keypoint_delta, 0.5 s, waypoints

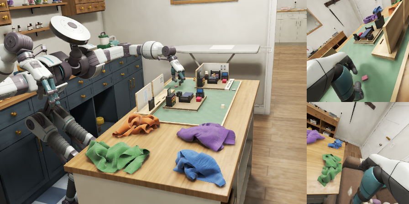R -455 370 1138, 1 100 0, 68 -1 -73, 119, tips 21 -14 152, 30 130 154, 6 130 155. L 139 631 2120, 0 100 -1, -59 1 80, 14, tips 24 -34 133, 26 -83 135, 9 -54 93. Base. Camera 670, -2 34 94, 100 7 0

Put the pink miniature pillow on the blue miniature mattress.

R500500499499500500502501503t500500500 L486529488495499504501500497t500500500i500500500m500501500 B500500500
